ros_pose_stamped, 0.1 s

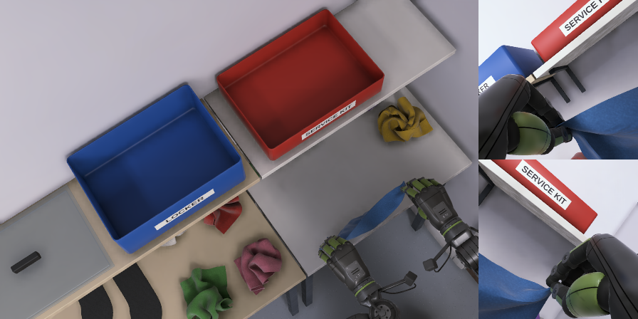R 453 -211 278, 75 -1 -66, 66 -1 75, 0, tips 15 50 120, 22 56 125, 4 51 123, -12 50 121, -28 52 110. L 455 20 275, 75 0 -66, -66 0 -75, 0, tips 16 -41 126, 17 -53 126, 4 -46 125, -12 -47 122, -27 -49 110. Base. Camera 137 321 1932, 36 -13 -92, -55 -83 -10
right_pose: {position: {x: 0.4531, y: -0.2111, z: 0.2778}, orientation: {x: 0.649, y: 0.640, z: 0.290, w: 0.294}}
right_gripper: {position: 0.0000}
right_thumb: {thumb_x: 0.0149, thumb_y: 0.0503, thumb_z: 0.1204}
right_index: {index_x: 0.0220, index_y: 0.0559, index_z: 0.1254}
right_middle: {middle_x: 0.0040, middle_y: 0.0510, middle_z: 0.1231}
right_ring: {ring_x: -0.0123, ring_y: 0.0501, ring_z: 0.1214}
right_little: {little_x: -0.0278, little_y: 0.0520, little_z: 0.1095}
left_pose: {position: {x: 0.4554, y: 0.0197, z: 0.2749}, orientation: {x: -0.645, y: 0.645, z: -0.289, w: 0.290}}
left_gripper: {position: 0.0000}
left_thumb: {thumb_x: 0.0165, thumb_y: -0.0409, thumb_z: 0.1256}
left_index: {index_x: 0.0166, index_y: -0.0529, index_z: 0.1257}
left_middle: {middle_x: 0.0043, middle_y: -0.0465, middle_z: 0.1249}
left_ring: {ring_x: -0.0123, ring_y: -0.0469, ring_z: 0.1216}
left_little: {little_x: -0.0271, little_y: -0.0493, little_z: 0.1096}
base: {forward: 0.0000, left: 0.0000, turn_left: 0.000}

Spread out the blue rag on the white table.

right_pose: {position: {x: 0.4560, y: -0.2110, z: 0.2766}, orientation: {x: 0.649, y: 0.640, z: 0.289, w: 0.293}}
right_thumb: {thumb_x: 0.0177, thumb_y: 0.0654, thumb_z: 0.1117}
right_index: {index_x: 0.0200, index_y: 0.0406, index_z: 0.1188}
right_middle: {middle_x: 0.0046, middle_y: 0.0481, middle_z: 0.1216}
right_ring: {ring_x: -0.0123, ring_y: 0.0507, ring_z: 0.1214}
right_little: {little_x: -0.0277, little_y: 0.0520, little_z: 0.1095}
left_pose: {position: {x: 0.4585, y: 0.0200, z: 0.2739}, orientation: {x: -0.646, y: 0.644, z: -0.289, w: 0.291}}
left_thumb: {thumb_x: 0.0182, thumb_y: -0.0730, thumb_z: 0.1102}
left_index: {index_x: 0.0197, index_y: -0.0351, index_z: 0.1181}
left_middle: {middle_x: 0.0053, middle_y: -0.0394, middle_z: 0.1205}
left_little: {little_x: -0.0275, little_y: -0.0498, little_z: 0.1095}
base: {forward: -0.0216, left: 0.0000, turn_left: 0.000}
